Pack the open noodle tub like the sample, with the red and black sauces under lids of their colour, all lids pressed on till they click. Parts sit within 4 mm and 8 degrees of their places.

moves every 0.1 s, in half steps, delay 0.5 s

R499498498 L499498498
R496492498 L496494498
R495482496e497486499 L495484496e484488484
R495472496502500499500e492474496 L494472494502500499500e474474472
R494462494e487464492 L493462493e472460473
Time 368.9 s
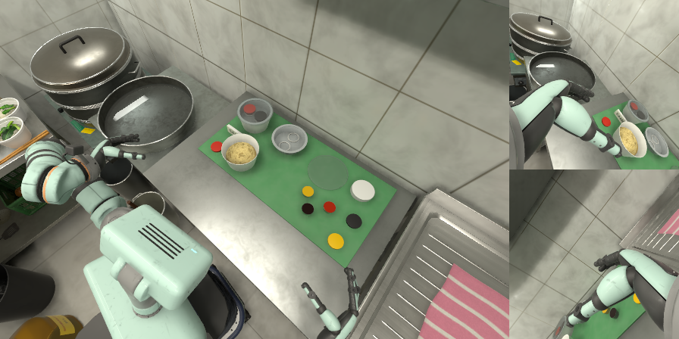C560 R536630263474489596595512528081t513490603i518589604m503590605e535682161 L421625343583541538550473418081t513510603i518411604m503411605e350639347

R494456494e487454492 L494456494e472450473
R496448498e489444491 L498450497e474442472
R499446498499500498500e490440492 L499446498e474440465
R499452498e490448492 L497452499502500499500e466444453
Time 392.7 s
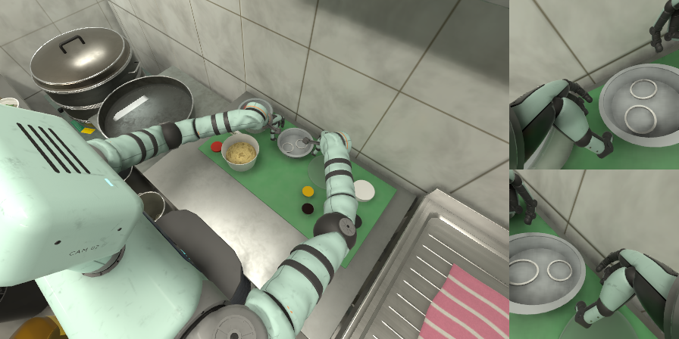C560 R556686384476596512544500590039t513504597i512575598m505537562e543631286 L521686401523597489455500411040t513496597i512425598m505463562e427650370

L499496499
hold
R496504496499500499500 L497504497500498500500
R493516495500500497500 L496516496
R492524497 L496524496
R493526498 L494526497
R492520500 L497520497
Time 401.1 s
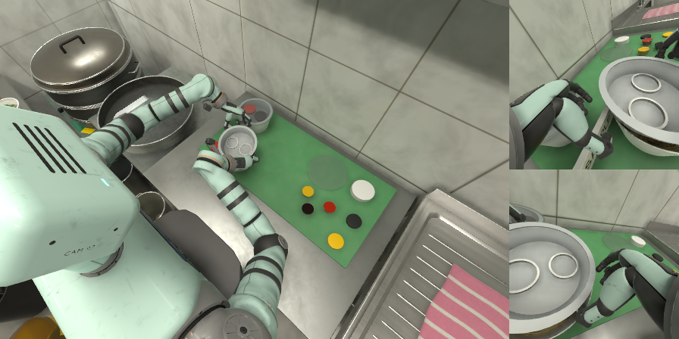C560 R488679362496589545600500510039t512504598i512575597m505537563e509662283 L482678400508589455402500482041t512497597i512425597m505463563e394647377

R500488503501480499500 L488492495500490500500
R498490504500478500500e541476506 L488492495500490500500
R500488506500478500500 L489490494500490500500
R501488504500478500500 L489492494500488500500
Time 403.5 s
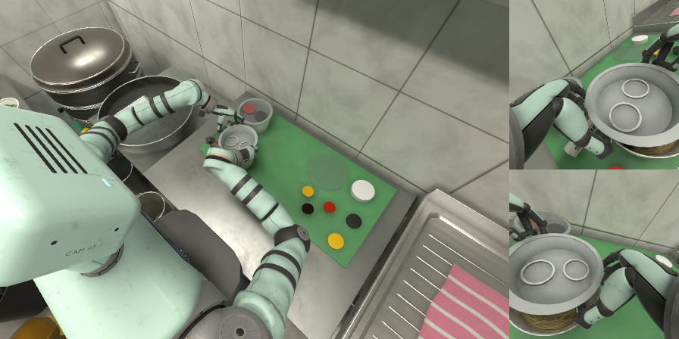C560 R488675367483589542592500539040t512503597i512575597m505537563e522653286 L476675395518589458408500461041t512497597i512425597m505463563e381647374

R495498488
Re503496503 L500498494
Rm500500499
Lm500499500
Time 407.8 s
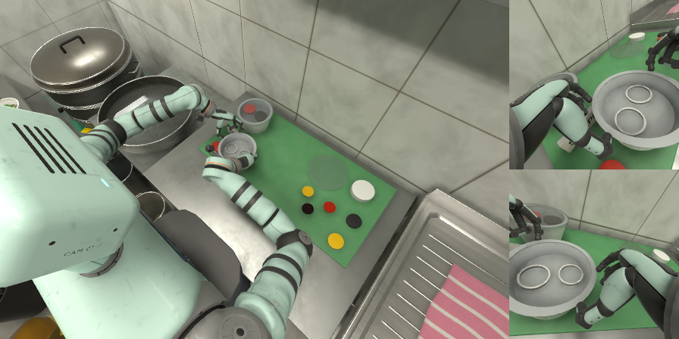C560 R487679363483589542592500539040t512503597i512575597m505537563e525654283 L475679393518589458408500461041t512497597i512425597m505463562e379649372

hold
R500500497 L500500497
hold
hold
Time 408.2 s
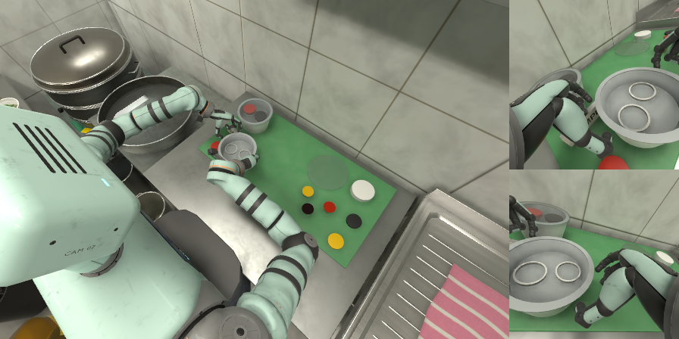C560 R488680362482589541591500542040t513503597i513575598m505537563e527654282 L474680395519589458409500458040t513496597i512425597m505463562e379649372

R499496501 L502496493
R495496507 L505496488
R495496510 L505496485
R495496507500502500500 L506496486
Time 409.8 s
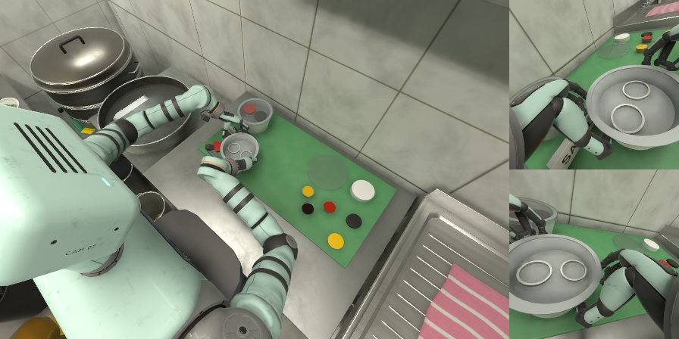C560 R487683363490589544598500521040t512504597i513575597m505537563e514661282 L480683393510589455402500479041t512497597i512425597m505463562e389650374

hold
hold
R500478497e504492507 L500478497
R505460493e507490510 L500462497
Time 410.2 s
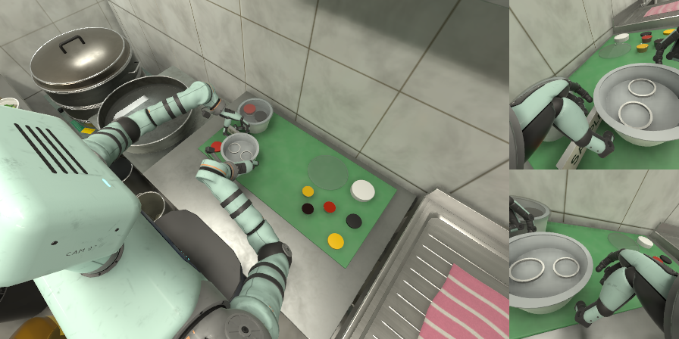C560 R487682359491589544598500520039t513504597i513575597m505537563e511666278 L480682396509589455402500480040t514496597i513425597m505463562e391649375

R521460481501496499500e508504490 L493468495500492500500
R540466467503494497500e510522464 L485480495499484499500
R562476447504492499500e533524441 L479494495497476497500
R576486434504490499500e566514427 L475506493497468497500
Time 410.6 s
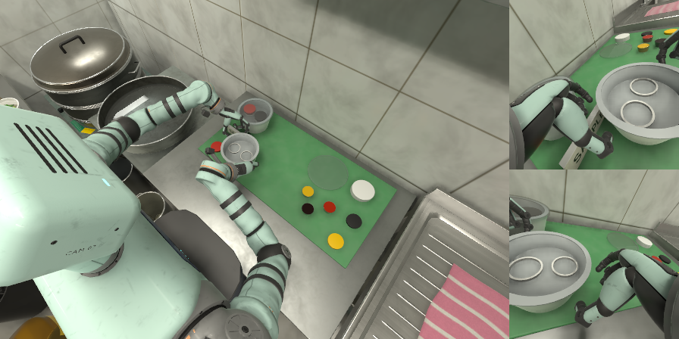C560 R487682358491589544598500520039t513504597i513575597m505537563e511666277 L480682397509589455402500480040t513496597i513425597m505463562e391649376

R581488432504490499500e594492425 L472512493497466497500
R584488432504490499500e603474420 L469514493497466497500
R584488432503488497500e599464410 L471514494497466497500
R584490432503488497500e590456400 L472514493497466497500
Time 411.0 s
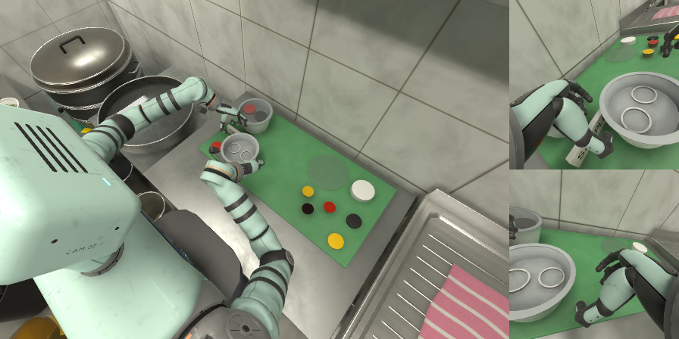C560 R494674353490589545597499523039t513504597i513575597m505537563e512667274 L478676397514589456404501471040t513496597i513425597m505463562e387647376

R584488432504490499500t500499500e582446391 L472514493497466497500
R583488431504490499500e570434383 L472514493497466497500
R583488431504488499500e556424380 L474514492497466497500
R584488432504488499500e540416377 L474514492497466497500
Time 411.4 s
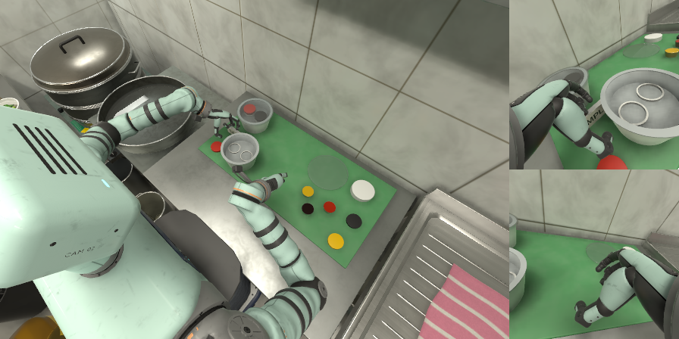C560 R512672339487587547595497531039t513504597i513575597m505537563e531667258 L472679396527587459415502447040t513496597i513425597m505463562e376649371

R583488433504488499500e524410381 L471514491497466497500
R581488432506488497500e510400389 L469514493497466497500
R581488432506488497500 L471514494497466497500
R580486433506488500500 L473514494497466497500
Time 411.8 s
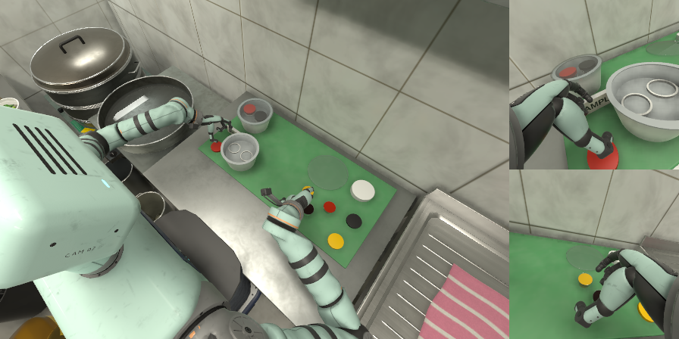C560 R531670324484586549592495539040t513503597i513575597m505537563e550655234 L466683395539586466432502427040t513496597i513425597m505463562e367652363

R581488435506490500500 L475514493497468497500
R581488435504490499500 L476512495496470498500
R581488435504488499500 L480510496497476500500
R577488439506488500500 L486506496500484500500
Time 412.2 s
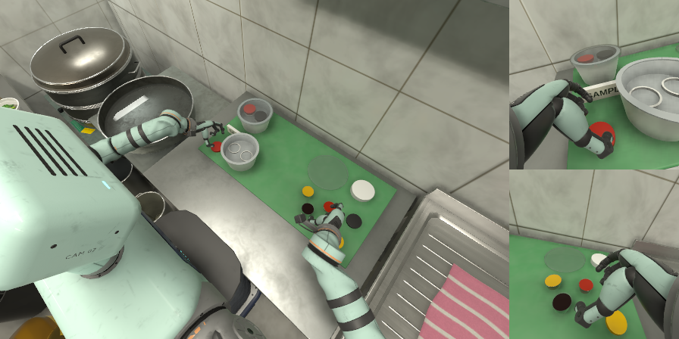C560 R550667310481584550588492547040t513503597i513575597m505537563e556634207 L460687394549584476453502412040t513496597i513425597m505463562e361658353

R558488453506492500500
R537490469504496499500 L497498500500498500500
R530494476501496499500
R528494477501496499500 L499498499
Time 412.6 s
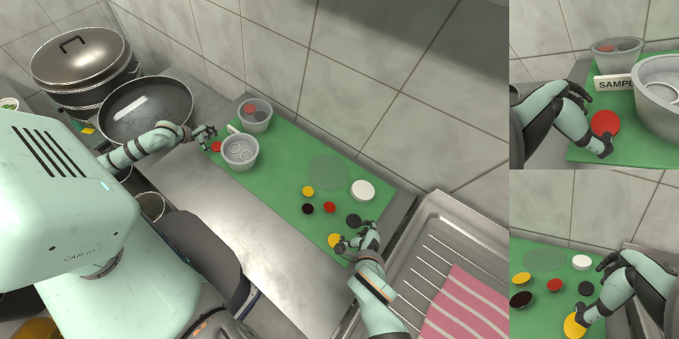C560 R569665295477583551583490555040t513503597i513575597m505537563e553611191 L455690393556582486476500403040t513496597i513425597m505463562e360665342

R530492476501496499500
R530492473503496500500
R528492475501496501500
R513496485
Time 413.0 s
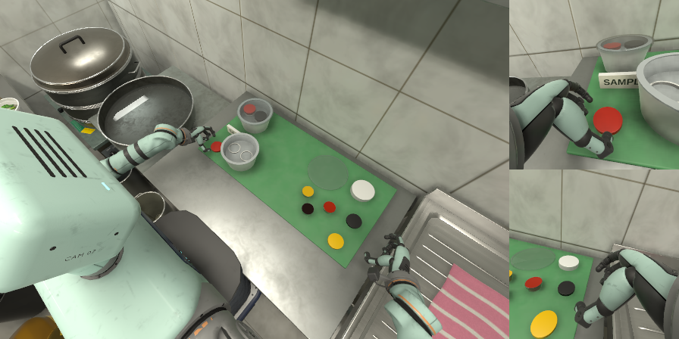C560 R581664286474581552580487559040t513503597i513575597m505537563e551596190 L454690393556582489481500402040t513496597i513425597m505463562e361667338

R500498494
hold
hold
R497496500
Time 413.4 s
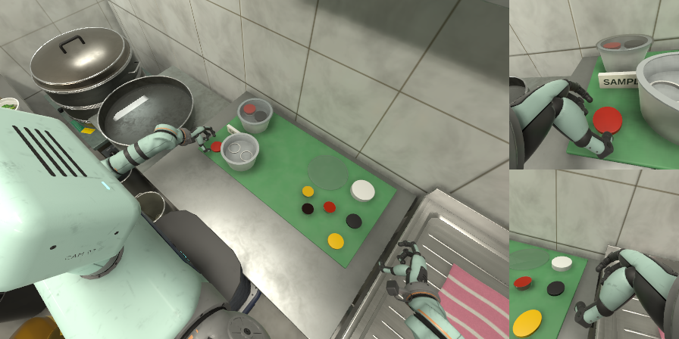C560 R588662281473580553578486561040t513503597i513575597m505537563e551590192 L454691393556582489481500402040t513496597i513425597m505463562e361667338

hold
L497498500
hold
hold
L506506500
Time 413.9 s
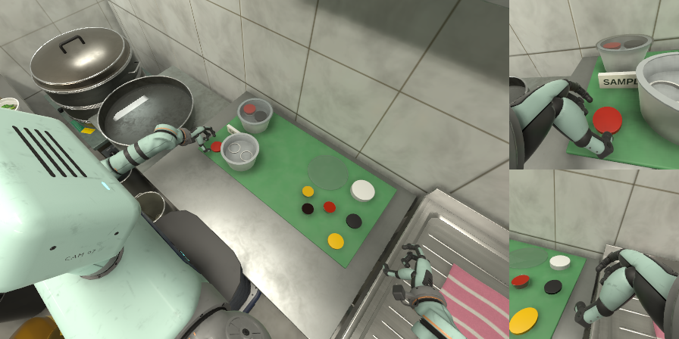C560 R589663280472580553577486562040t513503597i513575597m505537563e551589192 L454691393556582489481500402040t513496597i513425597m505463562e361667338

L514516498
L519520497
L517520495501502499500
L510518496
L503514497
hold
L499504499
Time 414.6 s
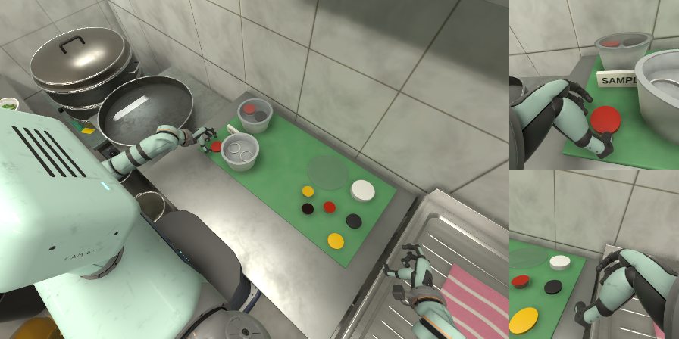C560 R589662280472580553578486562040t513503597i513575597m505537563e551589192 L456693393556582489481500402040t513496597i513425597m505463562e363668338

L500504500
Li499500501
Lt499498498i499503497
L500506500t499495495i499505494
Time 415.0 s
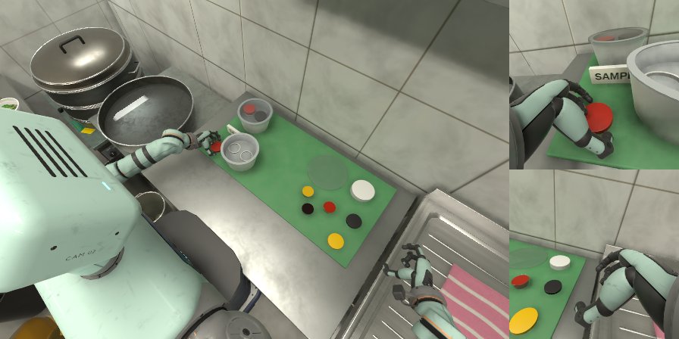C560 R589663280472580553577486562040t513503597i513575597m505537563e551589192 L458697392557582489480500402040t513496596i513425597m505463562e365670337

hold
L499504501t499495496i500505497
Lt499494498i500505499
L497500500t499499500i500501500
Lt499499501i500502500m500500499
Lm500500497
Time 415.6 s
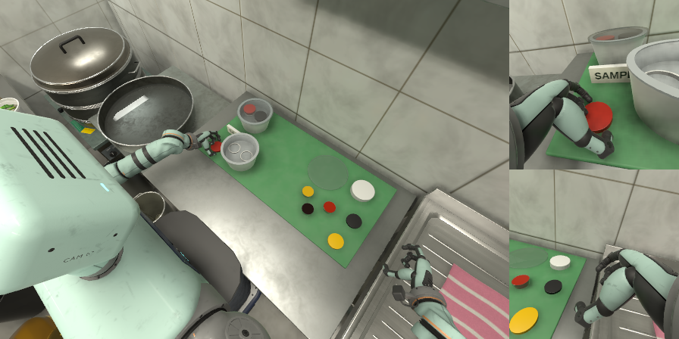C560 R589663280472580553577486562040t513503597i513575597m505537563e551589192 L459697392556582489480500402037t514495594i513427595m505463562e365670337

hold
hold
L497482500
L499460499
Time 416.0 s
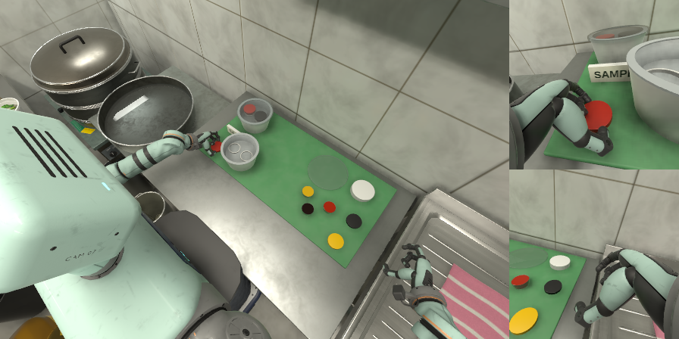C560 R589663280472580553578486562040t513503597i513575597m505537563e551589192 L459698393556582489480501402031t514490591i513431592m505463562e365670337

L504438496500504500500
L509424492501508501500
L516410488503510503500
L523404484501512504500
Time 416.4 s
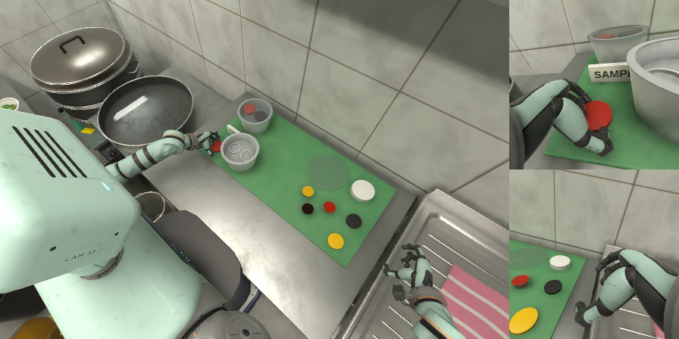C560 R589663280472580553578486562040t513503597i513575597m505537563e551589192 L459698392556582489480500402032t513491592i513430592m505463559e365670337

L541414474501516504500
L560430462501516504500
L572456451501516504500
L581482446503518503500t501498500m500500499
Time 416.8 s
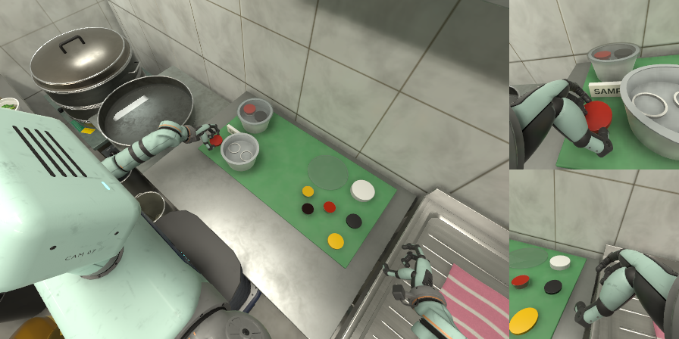C560 R589663280472580553577486562040t513503597i513575597m505537563e551589192 L460684391555583487476501403032t513491592i513431592m505463559e365668342

L584500443503516503500
L582510442503514503500
L582514442503514503500
L584516443501514504500
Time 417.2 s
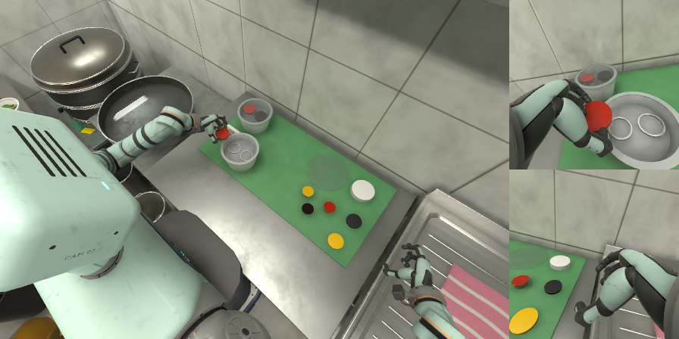C560 R589663280472580553578486562040t513503597i513575597m505537563e551589192 L471667385550585483466501406032t513491592i513431592m505463559e374664355

L582516445501514501500
L582516445501512501500
L582516445503512503500
L582516445503512503500e577490487
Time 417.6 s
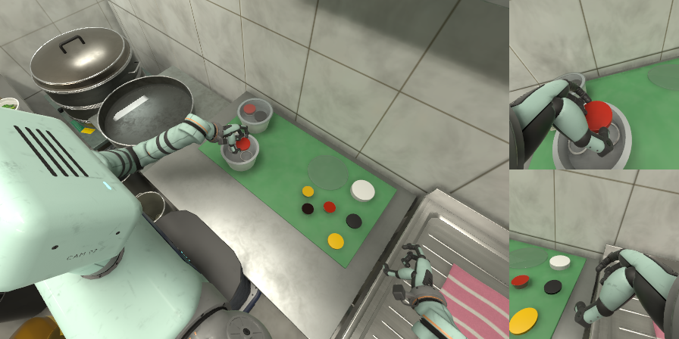C560 R589663280472580553578486562040t513503597i513575597m505537563e551589192 L490668372545587479455502411032t514491592i513431592m505463558e392667359

L582516445501512501500e574486487
L581516443501514501500e574482487
L582516442501514501500e575462502
L584516443501514501500e577444517
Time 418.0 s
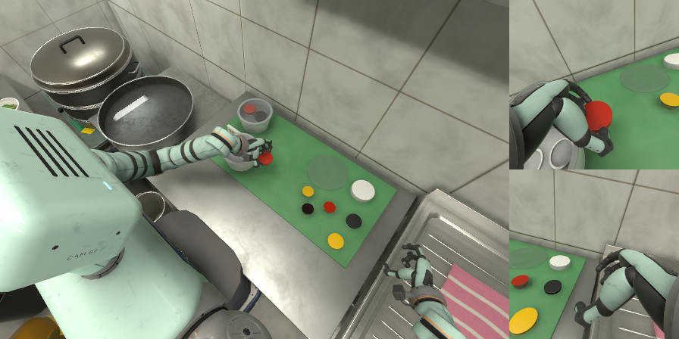C560 R589663280472580553578486562040t513503597i513575597m505537563e551589192 L510673360540588476446501416032t514491592i513431592m505463558e410668357

L582518448503514503500e578448500
L579520447501514504500e578460473
L576518447500512503500e573466458
L572518451501510501500e567466455
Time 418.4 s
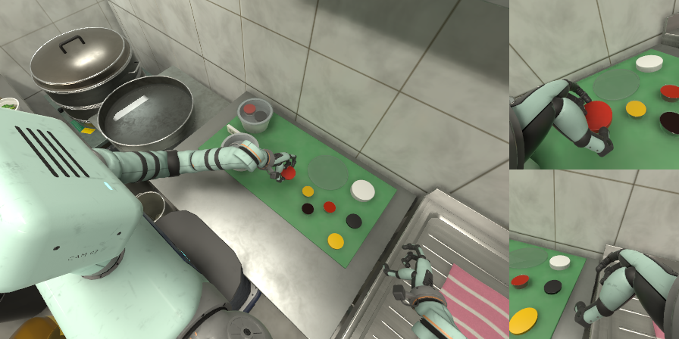C560 R589663280472580553578486562040t513503597i513575597m505537563e551589192 L529677347535590474438501422032t514491592i513431592m505463558e428665354

L553516463501508499500e553464469
L532512476e535468485
L513504491499502499500
hold
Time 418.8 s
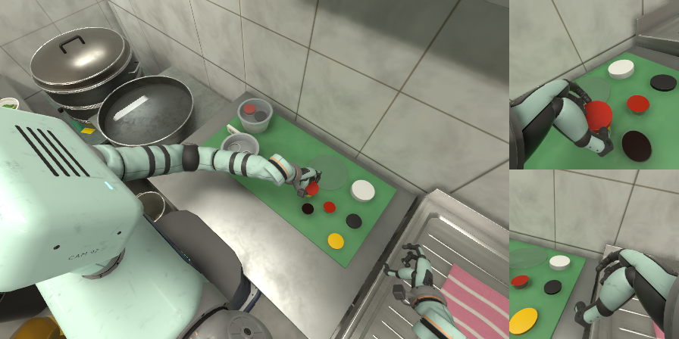C560 R589662280472580553578486562040t513503597i513575597m505537563e551589192 L548682335529592472430500429032t514491592i513431592m505463558e445655353

hold
L497498500
L500500497
L509506486506500503500e522480486
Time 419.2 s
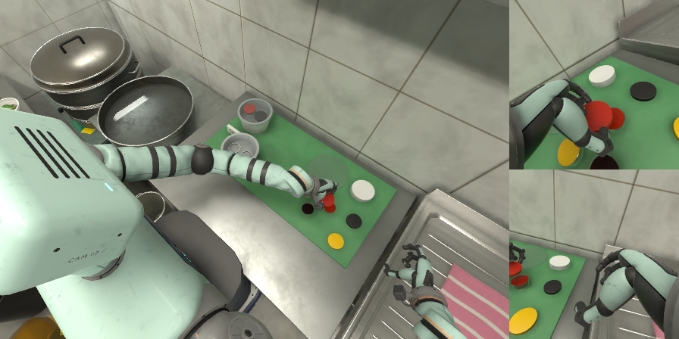C560 R589663280472580553578486562040t513503597i513575597m505537563e551589192 L559686328527592471427500432032t514491592i513431592m505463558e457647346

L517512477510500508500e537464475
L518514478510500508500e537464469
L514516482507500505500e531470472
L503514492503500503500e518482484
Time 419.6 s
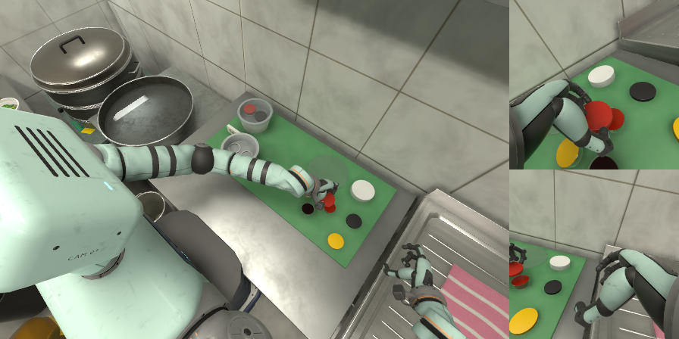C560 R589662280472580553577486562040t513503597i513575597m505537563e551589192 L559686328527592471426500432032t514491592i513431592m505463558e458647346

L496510501e507492496
L491504505499500499500e500496506
L488498508497500497500e496496514
L490498509497500497500e495494518
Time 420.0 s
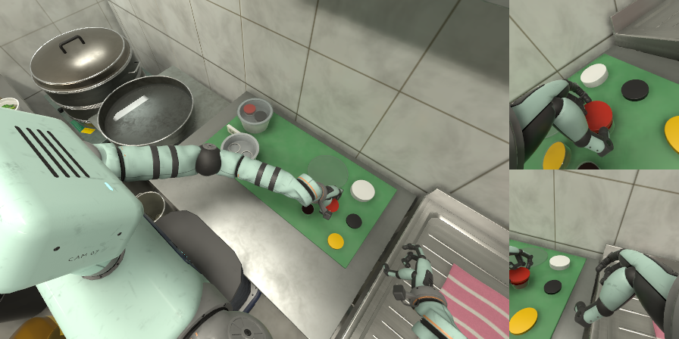C560 R589663280472580553578486562040t513503597i513575597m505537563e551589192 L563690324522595476426500433032t514491592i513431592m505463558e464641342

L490498509496500496500e495496518
L493500507488500489500e486502523
L493502504478500482500e479512527
L491506502474500477500e472524525
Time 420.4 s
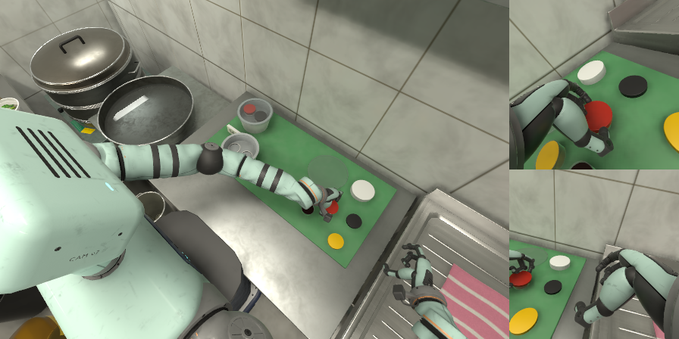C560 R589662280472580553577486562040t513503597i513575597m505537563e551589192 L563692324522595476426500432032t514491592i513431592m505463558e465639341

L494504503476500479500
L496500501485500487500
hold
hold
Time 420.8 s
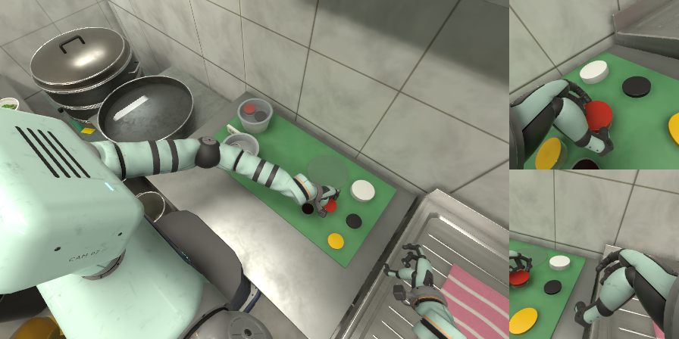C560 R589663280472580553577486562040t513503597i513575597m505537563e551589192 L562693326528591470426500432032t514491592i513431592m505463558e463638346

L497498500
Lt500499500i500501500
Lt500499500i500501500
Lt501501501i500499501
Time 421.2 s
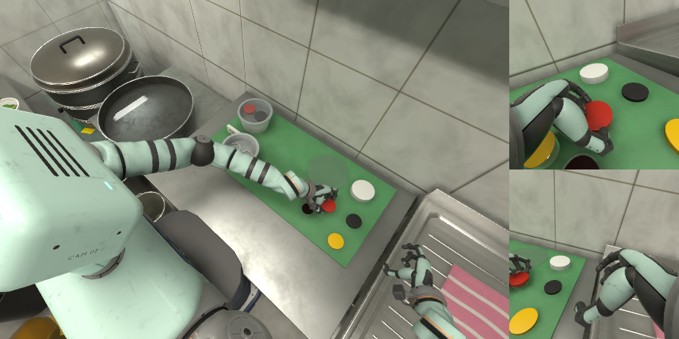C560 R589662280472580553577486562040t513503597i513575597m505537563e551589192 L561693326539582458427500432032t514491592i513431592m505463558e458643351

Lt502502502i500498502
Lt501503503i500498503
Lt499502502
Li500499502m500500502
Lt498500500i500499501m500500503
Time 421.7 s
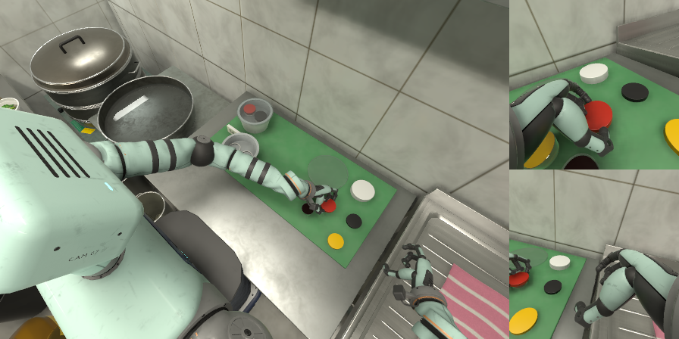C560 R589662280472580553577486562040t513503597i513575597m505537563e551589192 L562694326539582458426500432032t514491592i513431592m505463558e457643351

L497494500
L497488500m500500502
L497484500
L497482500
L497484500
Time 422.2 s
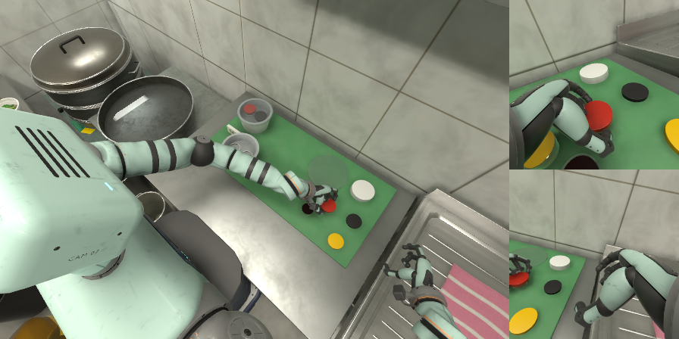C560 R589662280472580553577486562040t513503597i513575597m505537563e551589192 L562694326539582458426500432036t514494595i513428595m505463559e457643351

L497490500
L497494500
hold
hold
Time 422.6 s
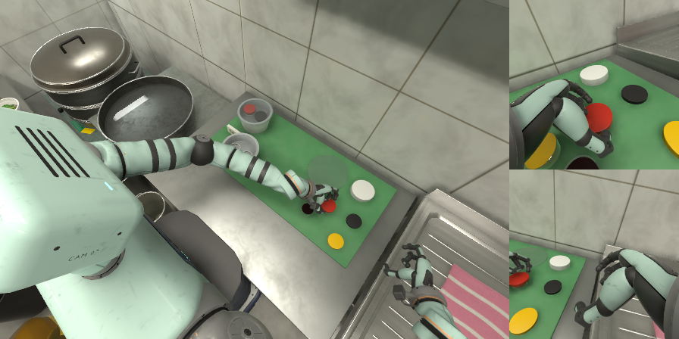C560 R589662280472580553577486562040t513503597i513575597m505537563e551589192 L562692326539582458426500432036t513494595i512427596m505463562e457643351

hold
hold
L496496501
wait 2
Lt500499498i500501498
Lt500494496i501507496
Lt501489496i501511496
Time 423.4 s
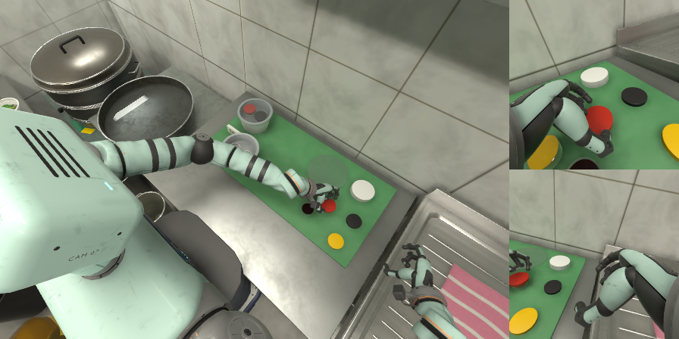C560 R589662280472580553577486562040t513503597i513575597m505537563e551589192 L562690326539582458426500432036t513494595i512427596m505463562e457642352

Lt501489497i501511498
Lt500494498i500505498
Lt499501500i500501500
Lt500499500i500501500
Lt500499500
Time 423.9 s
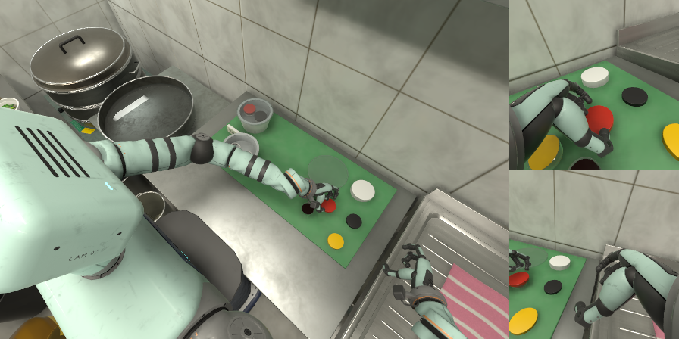C560 R589662280472580553577486562040t513503597i513575597m505537563e551589192 L561690326539582458426500432031t513491592i513432593m505463562e457642352

Lt501497500i500501500
Lt501492498i502510497m500500499
Lt500499500i500501500m500500501
L496498498
Lt500503501
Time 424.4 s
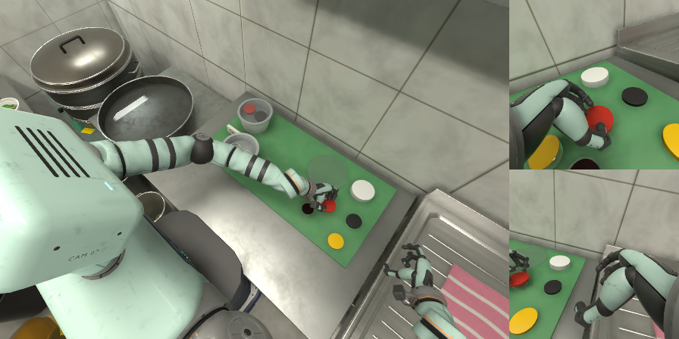C560 R589662280472580553577486562040t513503597i513575597m505537563e551589192 L561690326539582458426500432020t513483591i514439591m505463562e457642352

hold
L497498500i500499500
hold
hold
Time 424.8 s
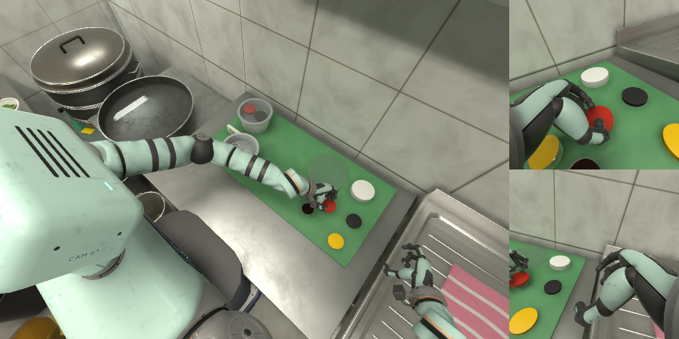C560 R589662280472580553577486562040t513503597i513575597m505537563e551589192 L561690326539582458426500432013t514479590i515444591m505463562e457642352

L497498500
hold
L497500500
L497504500
L497508500
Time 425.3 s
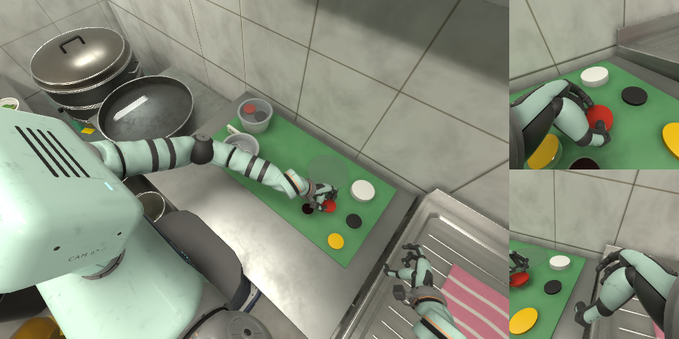C560 R589662280472580553577486562040t513503597i513575597m505537563e551589192 L561691326539582458426500432017t514481591i514440591m505463563e457642352

L497508500
L497510500
L497514500t499500500
L497518500i499500501
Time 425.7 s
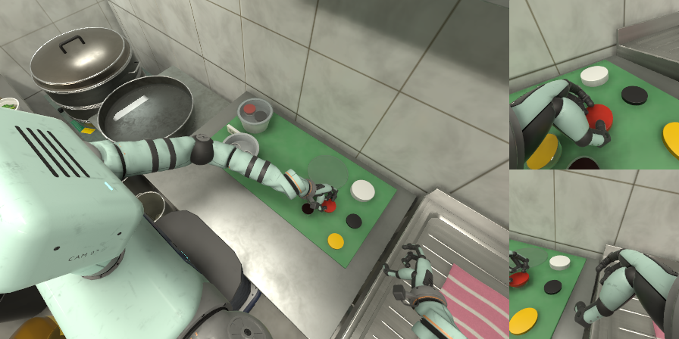C560 R589662280472580553577486562040t513503597i513575597m505537563e551589192 L561691326539582458426500432017t514481591i514440591m505463563e457642352

L497520500
L499520499i499499502
Lt498498501i499501501m500500499
Lt498495500i500504500m500500497
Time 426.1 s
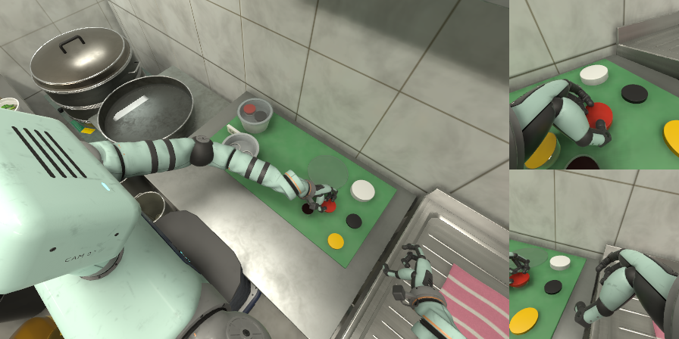C560 R589662280472580553577486562040t513503597i513575597m505537563e551589192 L561692326539582458426501432017t515481590i515440590m505463563e457643351

Lt498493499i500506499
Li500506500
R500504508500504500500 L499502499t497497501i499503501
R496514520499512501500 L497484500t497505502i498496502m500500501
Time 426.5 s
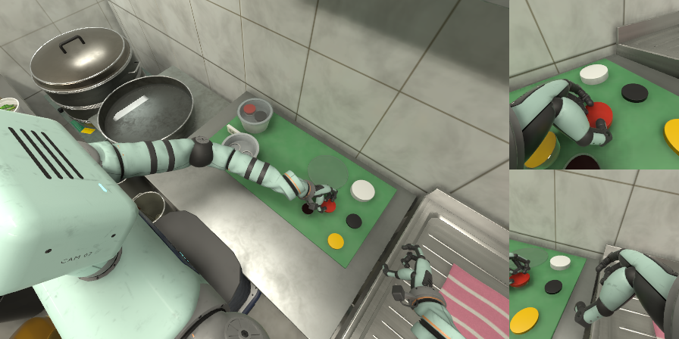C560 R589662280472580553577486562040t513503597i513575597m505537563e551589192 L561693326539582458426501433017t516481589i515440590m505463563e457643350

R492518526497516503500 L490476507t498511502i498490502m500500502e493490519
R489518524499516501500 L478474514499498499500t497512501i499489501
R486516518500516503500e495574480 L471474516i499493501m500500502
R488516519500520503500e496582487 L466476520t499504500
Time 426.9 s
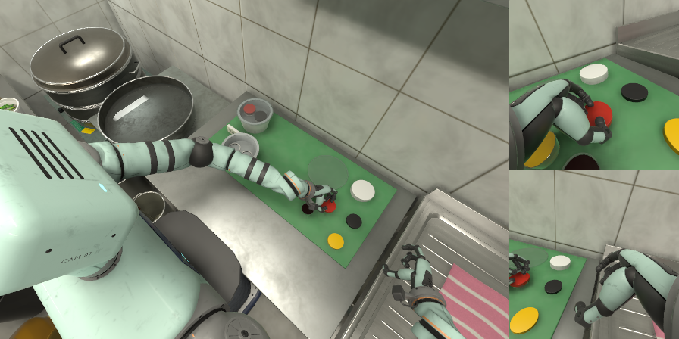C560 R589663280473580553578486561040t513503597i513575597m505537563e551589192 L561693326539582458426501432012t517477588i515443589m505463560e457643350

R487526530498526504500 L447476534501498499500
R488536543498532504500 L429474550501496499500
R488540549498536504500 L421474558501494499500e426500564
R486540550498536504500 L416474559501494499500e423494561
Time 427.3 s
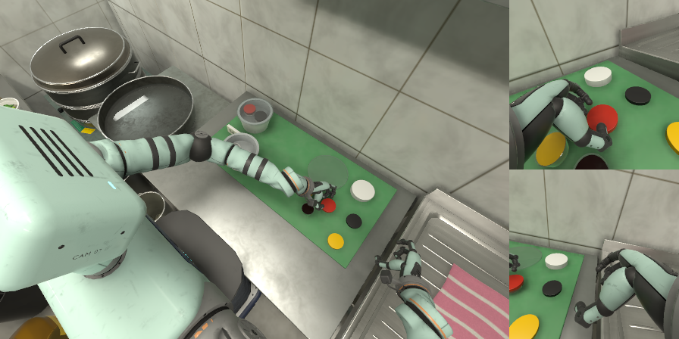C560 R588668285477580555584489552040t513503597i513575597m505537563e552597191 L559689328540582458427500432026t513487591i513434591m505463562e455642354

R483540550497536503500 L416474560501496499500e421490555
R482538549497536503500 L418474558501496499500e420486548
R483536547498534504500 L416476557500496497500e414482542
R486534545498530504500 L415478558500496497500
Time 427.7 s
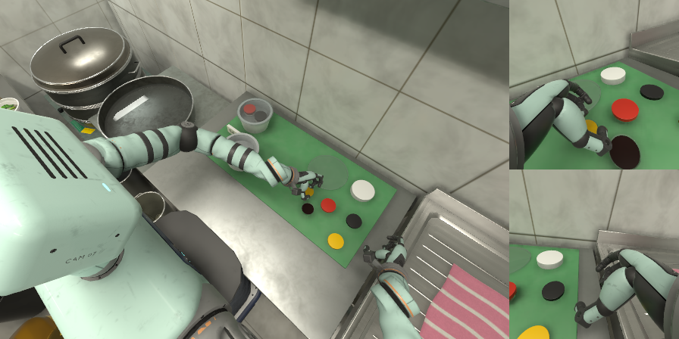C560 R586675292485580558594493534040t513503597i513575597m505537563e551619190 L546684336542582460429502430029t513489591i513432592m505463563e445643364

R488526535497524503500 L416478559501496499500
R489516524499516501500 L416478559500496500500
R494506514500508500500 L418480558500496500500e411460524
L418480558501494499500e411456515
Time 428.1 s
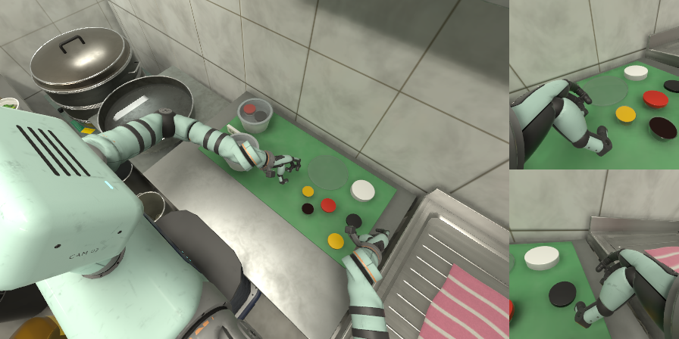C560 R583685303498581558600497507040t513503597i513575597m505537563e548644200 L528679349545582463432504427029t513489591i513432592m505463563e426641377

L416480559501494499500e410454508
L416480559501496499500e412450501
L416482559501496499500e412446496
L416482559501496499500e417442489
